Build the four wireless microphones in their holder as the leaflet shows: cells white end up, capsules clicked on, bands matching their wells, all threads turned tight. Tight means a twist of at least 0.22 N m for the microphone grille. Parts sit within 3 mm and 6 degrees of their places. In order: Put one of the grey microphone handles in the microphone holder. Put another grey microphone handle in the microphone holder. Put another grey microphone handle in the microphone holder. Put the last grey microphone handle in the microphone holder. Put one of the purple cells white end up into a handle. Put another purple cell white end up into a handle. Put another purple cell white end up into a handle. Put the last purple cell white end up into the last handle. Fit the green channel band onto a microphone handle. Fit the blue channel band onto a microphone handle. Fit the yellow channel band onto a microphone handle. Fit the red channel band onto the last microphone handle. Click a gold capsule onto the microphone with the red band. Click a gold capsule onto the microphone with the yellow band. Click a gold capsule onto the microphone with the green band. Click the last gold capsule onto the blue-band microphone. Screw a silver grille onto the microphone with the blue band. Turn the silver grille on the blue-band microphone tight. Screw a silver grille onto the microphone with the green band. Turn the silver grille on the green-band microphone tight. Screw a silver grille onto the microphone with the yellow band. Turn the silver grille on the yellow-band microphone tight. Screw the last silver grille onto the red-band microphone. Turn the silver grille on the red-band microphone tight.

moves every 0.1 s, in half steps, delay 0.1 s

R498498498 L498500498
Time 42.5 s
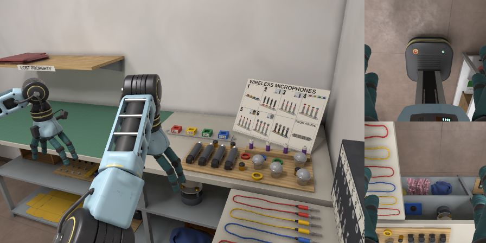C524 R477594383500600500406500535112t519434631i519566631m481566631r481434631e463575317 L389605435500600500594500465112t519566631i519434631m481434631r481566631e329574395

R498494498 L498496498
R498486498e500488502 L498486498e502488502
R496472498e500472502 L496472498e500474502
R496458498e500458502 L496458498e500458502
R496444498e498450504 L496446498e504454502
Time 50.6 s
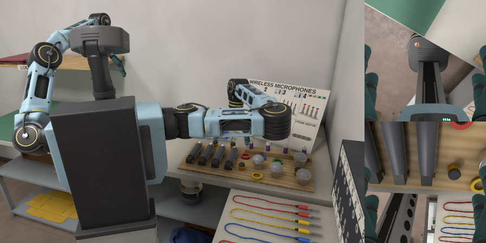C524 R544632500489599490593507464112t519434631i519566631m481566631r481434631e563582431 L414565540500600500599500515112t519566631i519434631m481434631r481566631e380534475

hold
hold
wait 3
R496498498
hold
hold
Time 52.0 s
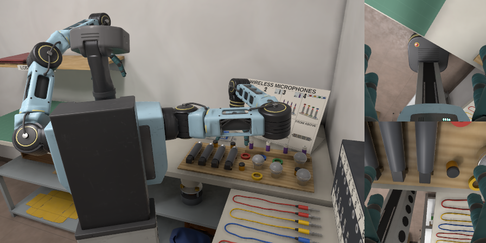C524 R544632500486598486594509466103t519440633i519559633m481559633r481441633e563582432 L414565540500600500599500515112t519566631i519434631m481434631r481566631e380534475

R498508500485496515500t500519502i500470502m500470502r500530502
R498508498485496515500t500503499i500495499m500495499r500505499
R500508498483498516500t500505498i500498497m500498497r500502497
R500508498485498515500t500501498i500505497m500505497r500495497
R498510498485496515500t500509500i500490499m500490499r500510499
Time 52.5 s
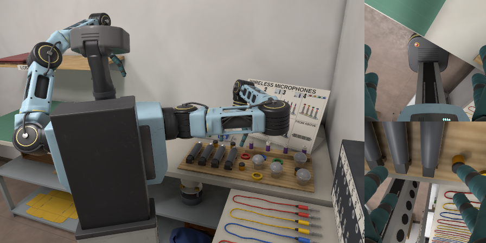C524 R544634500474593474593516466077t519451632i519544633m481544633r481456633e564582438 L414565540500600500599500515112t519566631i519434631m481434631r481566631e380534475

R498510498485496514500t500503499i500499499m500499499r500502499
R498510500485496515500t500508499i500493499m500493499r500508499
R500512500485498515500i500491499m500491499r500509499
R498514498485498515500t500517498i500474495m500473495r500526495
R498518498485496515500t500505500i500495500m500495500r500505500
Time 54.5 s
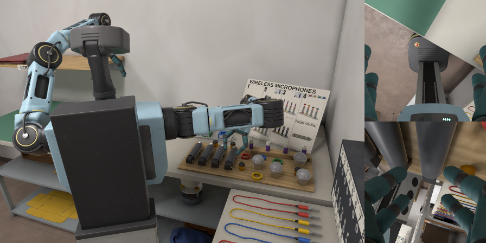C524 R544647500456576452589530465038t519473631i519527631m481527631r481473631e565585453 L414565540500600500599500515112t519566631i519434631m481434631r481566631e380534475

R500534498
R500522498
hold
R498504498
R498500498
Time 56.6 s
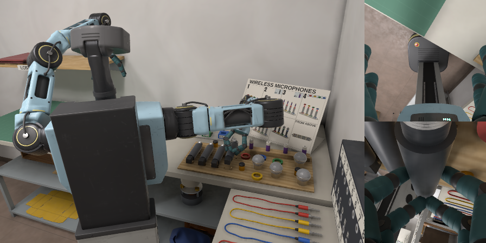C524 R544646502458579455590529466029t519478631i519523631m481507627r481495627e565585452 L414565540500600500599500515112t519566631i519434631m481434631r481566631e380534475

R498458542534498483500t500518494i500470487m500488494r500512494
R497466547536498480500t500521493i500467485m500486492r500514492e503506488
R495470547538498480500t500523491i500465482m500483490r500517489
R495472549540498480500t500524490i500463481m500482489r500518488
R495474549540498482500r500518489
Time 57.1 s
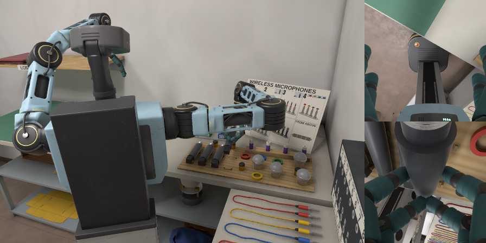C524 R544637512470592476594524474028t519478631i519522631m481506626r481495626e565584449 L414565540500600500599500515112t519566631i519434631m481434631r481566631e380534475

R497476551540498482500
R497480551542498482500
R497484551542498482500
R497486551542498482500
R497488553543498484500
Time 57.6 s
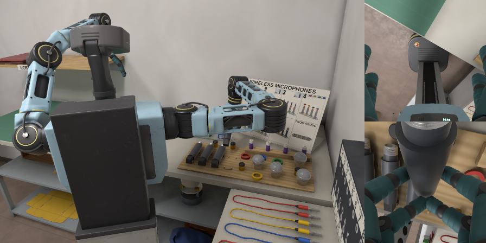C524 R544633525484599506597517482028t519478630i519522631m481506626r481496626e565584446 L414565540500600500599500515112t519566631i519434631m481434631r481566631e380534475

R497492553543498484500
R497496553543498486500
R495498553545498486500
R495500555545498486500
R497502555545498486500
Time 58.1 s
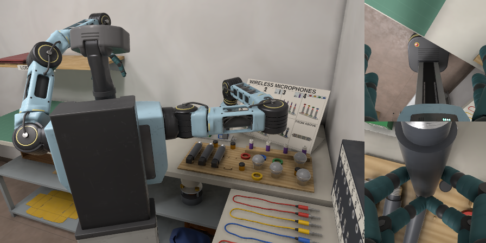C524 R544632538496593537599510488028t519478630i519522631m481506626r481496626e565584443 L414565540500600500599500515112t519566631i519434631m481434631r481566631e380534475

R497504555545498488500
R497504553543498488500
R497504551543498488500e502510502
R497508547539498490500
R498512542537498490500
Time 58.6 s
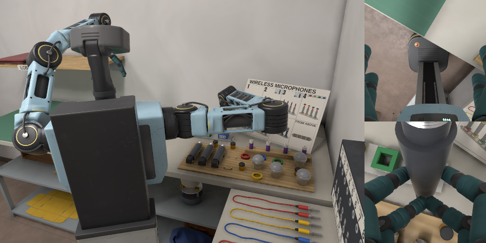C524 R544632552504576565600503491028t519478630i519522631m481506626r481496626e565584443 L414565540500600500599500515112t519566631i519434631m481434631r481566631e380534475

R497518530527498493500
R496522519520498496500t500523491i500463480
R497518508
hold
hold
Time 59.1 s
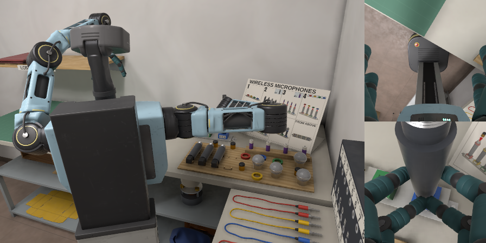C524 R543636559505561579600500493028t518478630i519522631m481506626r481496626e565586445 L414565540500600500599500515112t519566631i519434631m481434631r481566631e380534475

hold
hold
R500498496500500498500
R499500494
R501502494498500498500
R500506496
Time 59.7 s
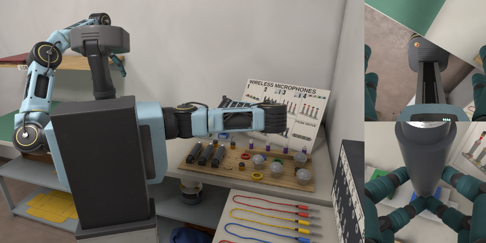C524 R543637559506561579600499493028t518478630i519522631m481506626r481496626e565586445 L414565540500600500599500515112t519566631i519434631m481434631r481566631e380534475

R500508498
R498510498
R498510498
R498510496
R498512496
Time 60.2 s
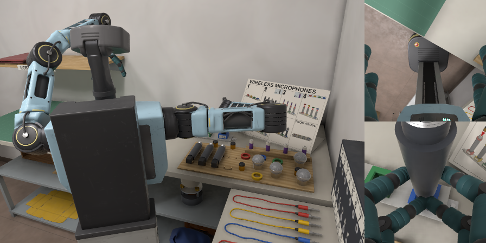C524 R544639559506562578600499493028t518478630i519522631m481506626r481496626e565586445 L414565540500600500599500515112t519566631i519434631m481434631r481566631e380534475

R498512496
R498512498
R498510498
R498510498
R500510498
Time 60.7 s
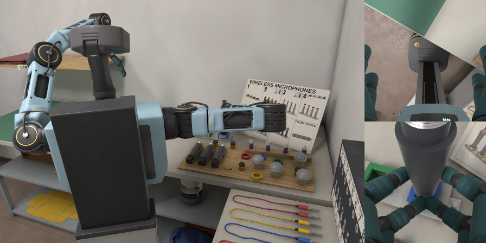C524 R544643559506562578600499493028t518478630i519522631m481506626r481496626e565586446 L414565540500600500599500515112t519566631i519434631m481434631r481566631e380534475

R500508496
R500508496
hold
R498502498
R498500498t500512496i500479492m500491495r500509495
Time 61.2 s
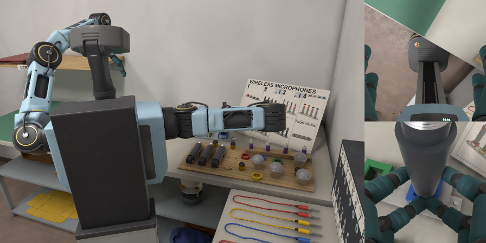C524 R544645559506562578600499493028t518478630i519522631m481506626r481496626e565586447 L414565540500600500599500515112t519566631i519434631m481434631r481566631e380534475

Rt500499500i500499500m500499500r500499500
Rt500498500i500502500m500502500r500498500
Rt500496500i500504500m500504500r500496500
Rt500490500i500510499m500516502r500484502
Rt500490500i500510499m500519503r500480503
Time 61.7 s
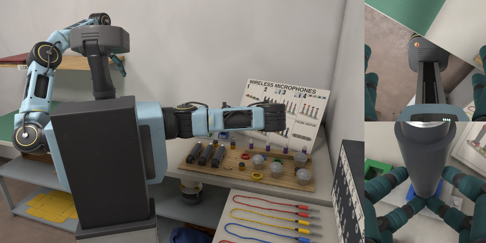C524 R544645559506562579600499493035t518474631i519526631m481509627r481492627e565586447 L414565540500600500599500515112t519566631i519434631m481434631r481566631e380534475

Rt500496501i500505500m500517504r500481504
Rt500501500m500512502
Rt500502500i500498500r500493501
Rm500504501r500496501
Ri500499500
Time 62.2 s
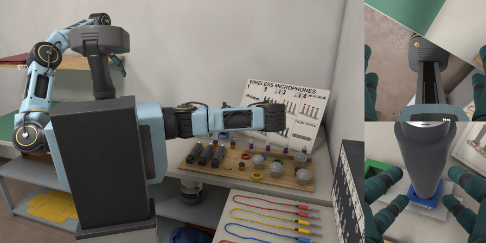C524 R544645559506562578600499493047t518469631i519532631m481529630r481471631e565586447 L414565540500600500599500515112t519566631i519434631m481434631r481566631e380534475

hold
Rr500499500
hold
R497492490
R498484476
R496472458
R493464444496500500500
R490466439486502501500
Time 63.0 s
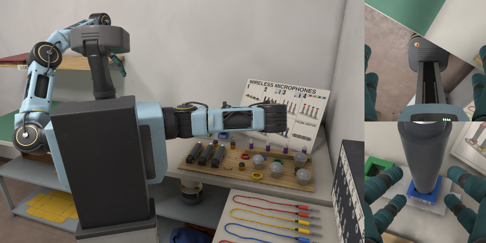C524 R544643555506562578600499493046t518469631i519531631m481531631r481469631e565586443 L414565540500600500599500515112t519566631i519434631m481434631r481566631e380534475

R488472441476502504500
R487482447468502505500t500501500i500499500r500501500e496488480
R487490453461502508500
R486494455457504510500t500503500i500496500m500495500r500504500
R484496457455504512500t500501500i500499500m500499500r500501500
